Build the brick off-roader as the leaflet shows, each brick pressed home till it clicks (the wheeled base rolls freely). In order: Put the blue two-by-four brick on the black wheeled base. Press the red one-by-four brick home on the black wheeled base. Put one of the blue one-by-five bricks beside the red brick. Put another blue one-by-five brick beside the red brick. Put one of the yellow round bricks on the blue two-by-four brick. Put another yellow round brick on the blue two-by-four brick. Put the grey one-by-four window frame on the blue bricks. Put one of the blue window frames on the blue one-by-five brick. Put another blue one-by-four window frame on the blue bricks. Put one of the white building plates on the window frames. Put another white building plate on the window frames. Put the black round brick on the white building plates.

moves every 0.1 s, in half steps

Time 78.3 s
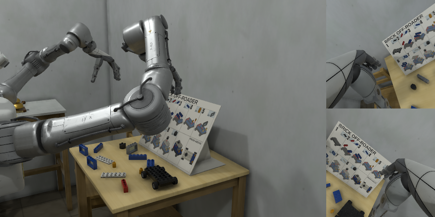C514 R497558529500600500582500558104t509490633i525612635m507613635r489613631e487551440 L434558609500600500418500443104t509510633i525388635m506387635r489387631e343542638

R498498499 L498498499
R498496499 L498496499
R498488499e501490503 L498488499e503492499
R498476499e501478503 L496476498e502480501
R496462498e501468503 L496464498e502468501
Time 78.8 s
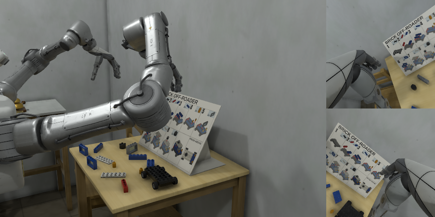C514 R497555529500600500582500558104t509490633i525612635m507613635r489613631e487548440 L434555609500600500418500443104t509510633i525388635m506387635r489387631e343540638

R496454498e502462505 L496454498e504462500
R498446499e501456507 L498446499e505456498
R498450499e500456504 L498450499e504458500
R498456499e501460503 L498456499e504460500
R498460499e501462503 L498458499e504462502
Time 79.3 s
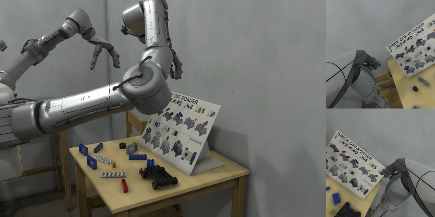C514 R497542529500600500582500558104t509490633i525612635m507613635r489613631e487537441 L434542609500600500418500443104t509510633i525388635m506387635r489387631e343529638

R498456499e501460503 L498456499e504460502
R496454498e501458503 L498456499e502458501
R496454498e501458503 L496454498e503458499
R496456498e501460503 L496456498e504460500
R498456499e501460503 L498456499e504460500
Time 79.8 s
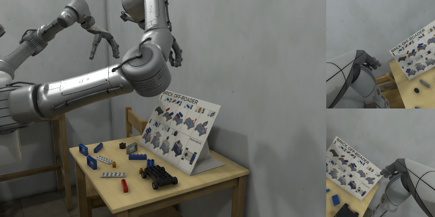C514 R497531529500600500582500558104t509490633i525612635m507613635r489613631e487526441 L434531609500600500418500443104t509510633i525388635m506387635r489387631e343518638

R498456499e500460504 L498456499e504460500
R498458499e501462503 L498458499e504462500
R498458499e501462503 L498458499e504462500
R498460499e501462503 L498460499e504464502
R496458498e501462503 L496458498e504462502
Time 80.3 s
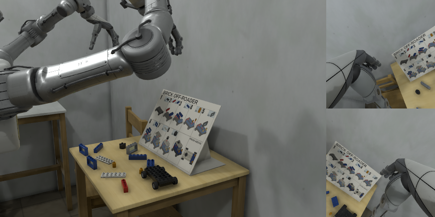C514 R497520529500600500582500558104t509490633i525612635m507613635r489613631e487515441 L434520610500600500418500443104t509510633i525388635m506387635r489387631e343507638

R496458500e503460504 L496458498e504460502
R497454501e503458504 L496454498e504458500
R498454499e501456503 L498454499e504456500
R498458499e502460501 L498458499e502460501
R496468498e503466499 L498468499e501464503
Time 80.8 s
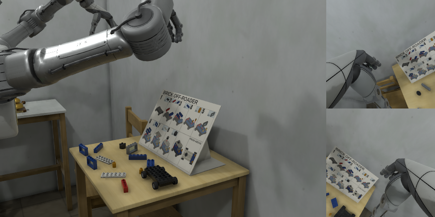C514 R497509529500600500582500558104t509490633i525612635m507613635r489613631e487503440 L434509610500600500418500443104t509510633i525388635m506387635r489387631e343495638

R496480498e502480501 L496480498e501478503
R498490499
L498498499
hold
hold
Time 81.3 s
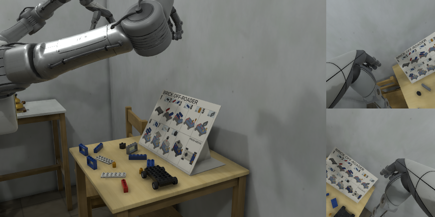C514 R497508529500600500582500558104t509490633i525612635m507613635r489613631e487500440 L434508610500600500418500443104t509510633i525388635m506387635r489387631e343492638

hold
B500499500
B501492500
B502479500
B504464500
B505452500
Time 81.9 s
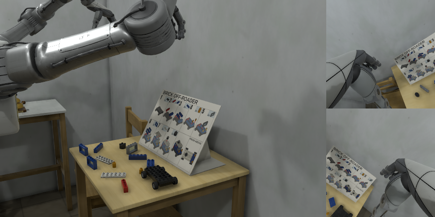C514 R501507525500600499582500558104t509490633i525612635m507613635r489613631e493500434 L438508605501600499418500442104t509510633i525388635m506387635r489387631e348492632

B506443500
B507438500
B507438500
B507441500
B506448500
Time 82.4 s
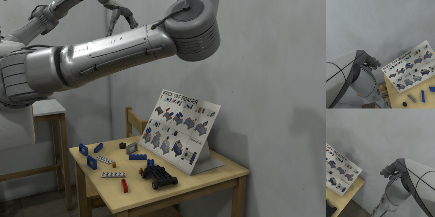C514 R522508501500600500582500558104t509490633i525612635m507613635r489613631e513500411 L459507582500600500418500443104t509510633i525388635m506387635r489387631e369492609

B505458500
B503471500
B501485500
hold
R490496506
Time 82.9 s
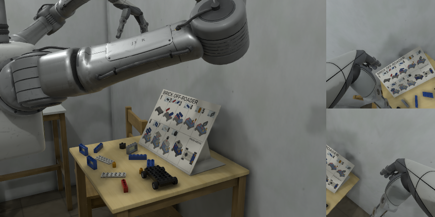C514 R532508489500600500582500558104t509490633i525612635m507613635r489613631e522500401 L469507570500600500418500443104t509510633i525388635m506387635r489387631e377492599

hold
hold
hold
hold
hold
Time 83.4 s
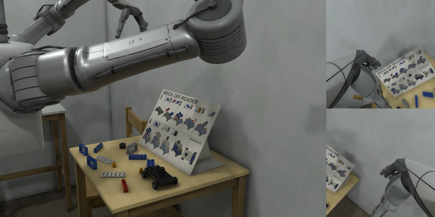C514 R532508489500600500582500558104t509490633i525612635m507613635r489613631e522500401 L469507570500600500418500443104t509510633i525388635m506387635r489387631e377492599

hold
hold
hold
hold
Li498500500m499510500r500504501
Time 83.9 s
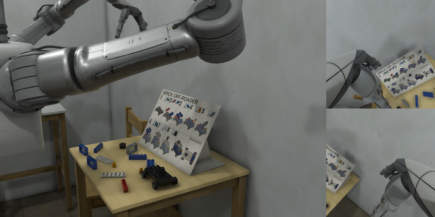C514 R532508490500600500582500558104t509490633i525612635m507613635r489613631e522500401 L469507570500600500418500443104t509510633i525388635m506387635r489387631e377492599

Li495500500m498537491r499525499
Li493500500m499558467r499561478
Li494500500m501550451r500562450
Lr502537445
Lr502509464
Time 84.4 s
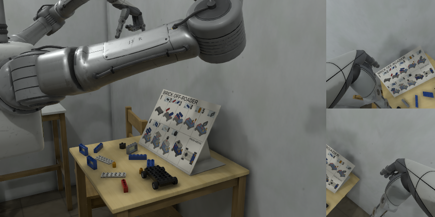C514 R532508490500600500582500558104t509490633i525612635m507613635r489613631e522500401 L469507570500600500418500442074t509510633i517388634m506452589r489456585e377492599

Lm501502492
Lm500500494r500500496
Lm500500496
hold
hold
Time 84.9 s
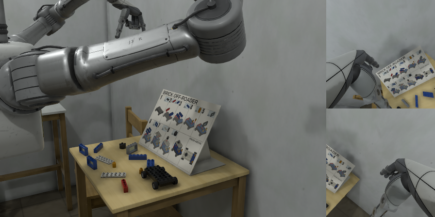C514 R532508490500600500582500558104t509490633i525612635m507613635r489613631e522500401 L469507570500600500418500443074t509510633i517388634m506453580r489457572e377492599

L507518488500504500500t501496500i500506501
L517542477500508500500t501493501i499510501
L525570470500510500500t501491501i499511501
L529590466500514500500t502490500i500510500
L527606467500516500500t502489500i500510500
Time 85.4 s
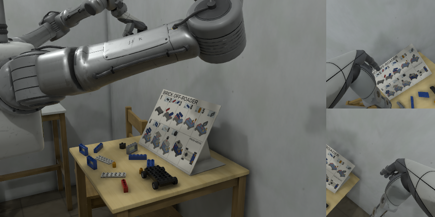C514 R532508490500600500582500558104t509490633i525612635m507613635r489613631e522500401 L474521565499600500414500449057t510500634i516401635m506453580r489457572e382499600

L526614468501516498500t501490500i500511500
L521618473499516497500t502491500i500511500
L518620474498518499500t501490500i500505500e515572510
L517620477500518500500t500501500i500501500
L516620479500518500500t500490499i501512499m500500499r500500499
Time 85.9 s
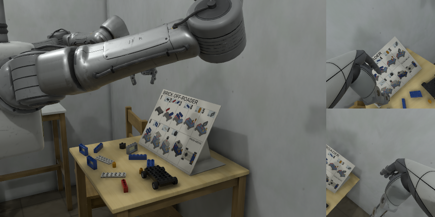C514 R532507490500600500582500558104t509490633i525612635m507613635r489613631e522500401 L481555557499600500407500464038t512488634i516413635m506453580r489457572e387517603

L515622481498518499500t500501500i500502500m501500500r501500500
L514622482499516497500t500498500r501500500
L510622485501516498500t500500501m500500501r500500501e501582498
L507622488501518498500t500498500r499500500
L507624488500518500500
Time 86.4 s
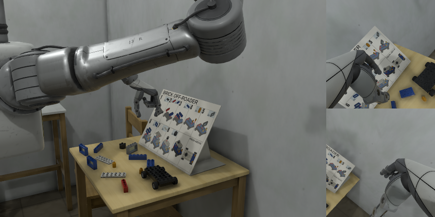C514 R532508490500600500582500558104t509490633i525612635m507613635r489613631e522500401 L484584553500600500403500478033t513484634i516415635m507453581r489457572e388538603

L506624492500516500500
L506624492499516497500
L503622495499516497500e490572485
L502614496500516500500
L501600498501514498500
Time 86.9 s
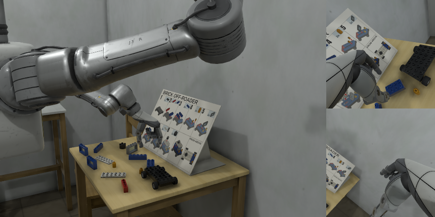C514 R532508490500600500582500558104t509490633i525612635m507613635r489613631e522501401 L486617551499600500400499493033t513483634i516415635m507453581r489457571e387558599

L500578500501510498500
L497554501501508498500
L499526502
hold
hold
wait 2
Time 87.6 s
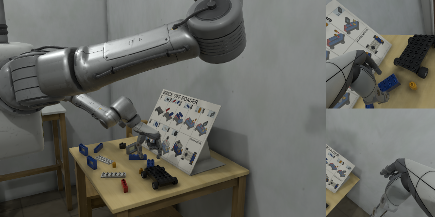C514 R532508490500600500582500558104t509490633i525612635m507613635r489613631e522501401 L486629551500600501400500499033t513483634i516415635m507453581r489457571e385565597

hold
hold
L498496499
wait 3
L499508497t500497500i500503500
L500516496t501496500i500505500
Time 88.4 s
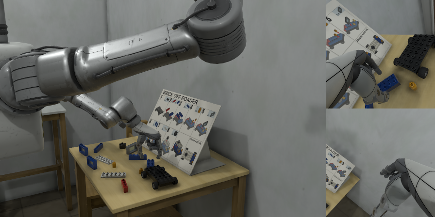C514 R532508490500600500582500558104t509490633i525612635m507613635r489613631e522501401 L486630551500600501400500499031t513482634i516417635m507453581r489457571e385566597

L499524497i500505500
L500526500t501496500i500505500
L498522499i500505500
L498516499t501497500i500505500
Lt501496500i500505500
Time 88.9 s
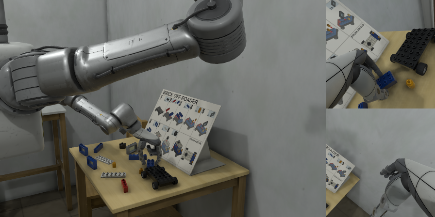C514 R532508490500600500582500558104t509490633i525612635m507613635r489613631e522501401 L486636551500600501400500499022t514477634i516424635m507453581r489457571e385570595

Li500505500
Lt501496500i500505500
Lt501496500i500505500
Lt500501500i500501500
L498496499t501485496i502516495m500500498r500500498
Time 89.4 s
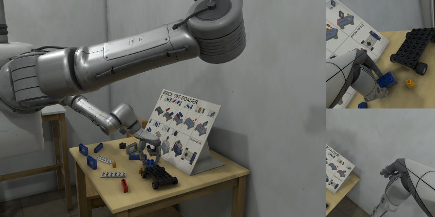C514 R532508490500600500582500558104t509490633i525612635m507613635r489613631e522501401 L486636551500600501400500499017t515474634i517428636m507453581r489457571e385570595

L499478497500506500500t503468489i505531487m500500496r500500497
L499456493500516500500t505457481i507541479r500500497e511452517
L504436480500530500500t505458481m500500497r500500497
L511424463497544501500t505458482i506540479m500500497r500500497
L519428438497554501500t505459482m500500497r500500497
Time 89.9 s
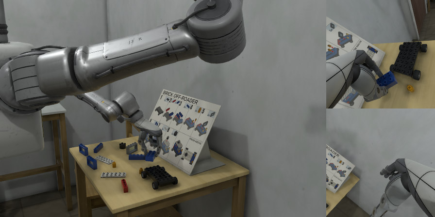C514 R532507490500600500582500558104t509490633i525612635m507613635r489613631e522500401 L488622546500600500403500523013t515471634i518430635m507453575r489457566e389557599

L526438416500560500500t505459482m500500497r500499497
L529454402500562500500t505459482i507541479m500500497r500499497
L531470399499560502500t505459482m500500497r500499497
L532492395499560502500t505459482m500500497r500499497
L531510399498560499500t505459482m500500497
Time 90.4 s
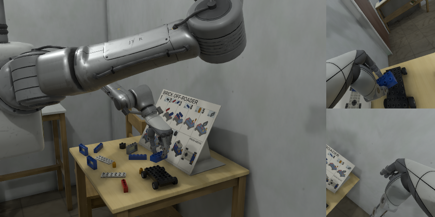C514 R532508490500600500582500558104t509490633i525612635m507613635r489613631e522500401 L496615520500600501429500571013t515471634i517430635m507453570r489455561e411541593

L523532417498554499500t505459482m500499497r500499498
L516544440498544499500t505459482r500499499
L508542468500532500500t505459482m500499499e545510462
L501534489500520500500t505459482r500499500e526514475
L498518499t505459482e510510489
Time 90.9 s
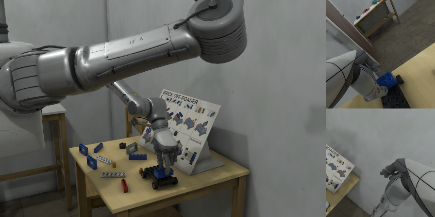C514 R532508490500600500582500558104t509490633i525612635m507613635r489613631e522500401 L500625509500600500454500589014t515471634i517430635m507452568r489453560e426541582

Lt505459482
Lt505459482
Lt505459482
Lt505459482
L501500498t505459482
L504502500497500501500t505459482
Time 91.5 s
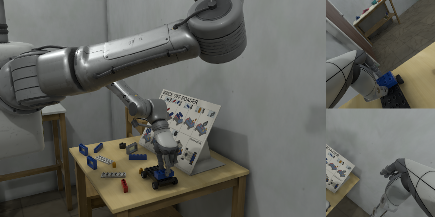C514 R532508489500600500582500558104t509490633i525612635m507613635r489613631e522500401 L500626509500600500454500589014t515471634i517430635m507452568r489453560e426541582

L503502499t505459482
L500502500500500500500t505459482
Lt504459482
Lt504459482
Lt504459482
Lt504459482
Lt504459482
Lt504459482
L497500501t504459482
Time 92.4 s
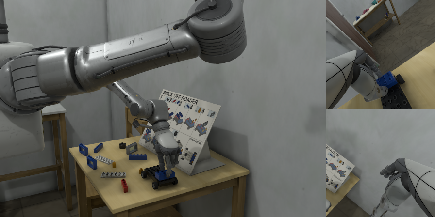C514 R532508490500600500582500558104t509490633i525612635m507613635r489613631e522500401 L501626509500600499455500589014t515471634i517430635m507452568r489453560e427542581

L497502501t504459482
L496502500t504459482
L497502501t504459482
Lt504459482
L496500500t504459482
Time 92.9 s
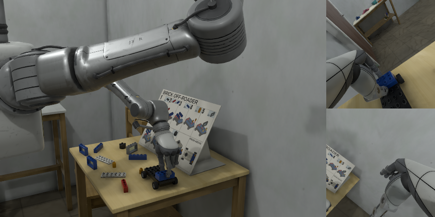C514 R532507489500600500582500558104t509490633i525612635m507613635r489613631e522500401 L501627509500600499454501589014t515471634i516430635m507452568r489453560e427543581

L494500499t504459482
Lt504459482
L498500499t504459482
Lt504459482
L497500501t504459482
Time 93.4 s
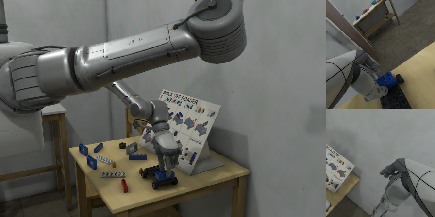C514 R532508489500600500582500558104t509490633i525612635m507613635r489613631e522500401 L501627509500600499455500589014t515471634i516430635m507452568r489453560e427543581

Lt504459482
Lt504459482
Lt504459482
L497502501t504459482
L497510501t504459482
L498520499t504459482
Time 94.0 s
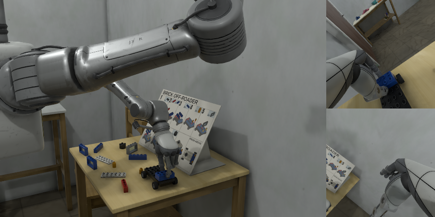C514 R532508489500600500582500558104t509490633i525612635m507613635r489613631e522500401 L501627509500600499455501589014t515471634i516430635m507452568r489453560e426543581

L497526501t503459482
L495532502t503459482
L496532503t505459482
L495534504t505460482
Lt505460482
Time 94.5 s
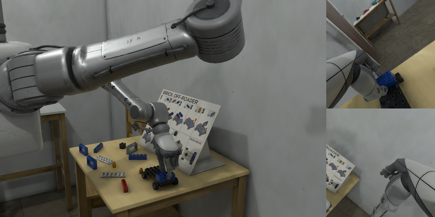C514 R531507489500600500582500558104t509490633i525612635m507613635r489613631e522500401 L501629509501600499455501589013t515470633i516429635m507452568r489453560e427545581

L495530504t505460482
L495512504t504461482
L494496503t504461483
L495494502t504461483
Lt504461482
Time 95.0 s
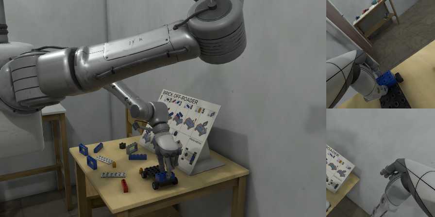C514 R532508490500600500582500558104t509490633i525612635m507613635r489613631e522501401 L501628509500600499455501589013t515469633i516428635m507452568r489453560e426544581

Lt504461482
Lt504461482
Lt504461482
Lt504461482
Lt504461482
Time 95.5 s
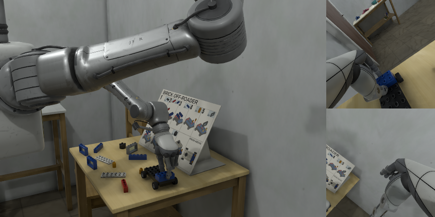C514 R532507490500600500582500558104t509490633i525612635m507613635r489613631e522500401 L501628509500600499455501589013t515469633i516428635m507452568r489453560e426544581

Lt502479493i504523492
L497496501t500499500i500501500
Lt500501500i500499500
hold
Li500499500
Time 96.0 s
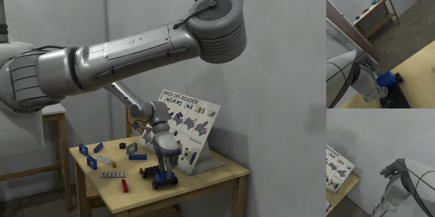C514 R532507490500600500582500558104t509490633i525612635m507613635r489613631e522500401 L501628509500600499455501589017t515472633i516426635m507452568r489453560e426544581

Lt500500499
L498486499t500502500i500497500e505486498
L498464499t500503500
L491454500500510500500m500500501
L478460500500530500500t500502501m500501506r500502505
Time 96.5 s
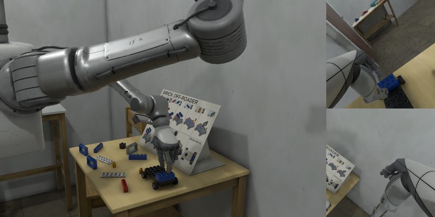C514 R532508489500600500582500558104t509490633i525612635m507613635r489613631e522500401 L501622509500600499457500590021t515474633i516423635m507452568r489453560e426539582

L465472498499550502500i500501500m500502508
L454482496499560502500m500502508r500501506
L448490495499562502500m500500506r500501506
L446494496500562500500m500500502r500501505
L446498496499562502500m500499502r500501504e511510488
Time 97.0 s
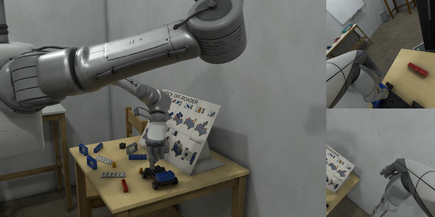C514 R532508490500600500582500558104t509490633i525612635m507613635r489613631e522500401 L488618509500600499511501599021t514475634i516424635m507454578r489456570e426541582

L446502496499562502500m500499502
L447506497501562503500
L446508496502564501500
L446510496500564500500
L447512497500562500500e520504479
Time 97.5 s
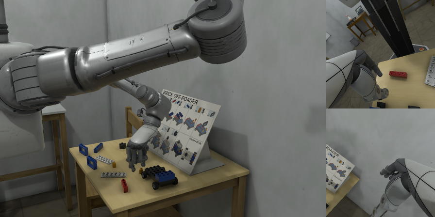C514 R532508489500600500582500558104t509490633i525612635m507613635r489613631e522500401 L476620508500600499558500582021t514475634i516424635m507453580r489456571e429544578

L447516497502562501500
L450518496502562501500
L456524497502560501500
L462526498502554501500
L473526499502544501500
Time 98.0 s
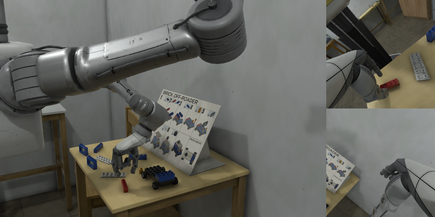C514 R532508489500600500582500558104t509490633i525612635m507613635r489613631e522500401 L464626507500600500593500537021t514475634i516424635m507453580r489456571e434546573

L483520498502532501500e519504476
L491514500500520500500e513502484
hold
L497500501500502500500
hold
